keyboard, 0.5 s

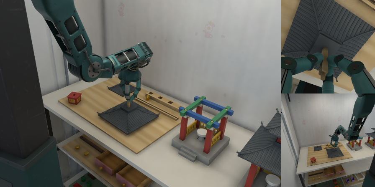R -35 612 1034, 0 100 0, 71 0 -71, 4, tips 0 -18 152, 5 3 153, -5 3 153. Base. Camera 732, 1 50 87, 100 -2 0

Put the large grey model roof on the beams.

> d2 r31 s1 z16
